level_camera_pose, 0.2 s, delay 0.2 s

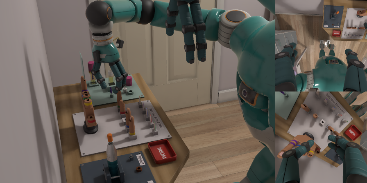R -113 538 1005, 5 100 -2, 83 -5 -55, 37, tips 0 -28 145, 12 26 146, -12 27 147. L 76 276 697, 0 100 0, -25 0 97, 126, tips 0 75 145, 12 -74 147, -12 -74 147. Base. Camera 1484, -3 49 87, 100 5 0
R472634501505600498583495445037t500500500i500500500m500500500 L519569424500600500475500597126t500500500i500500500m500500500 B500500500

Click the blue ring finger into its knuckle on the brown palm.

R478639499508600502600492504038i500501500
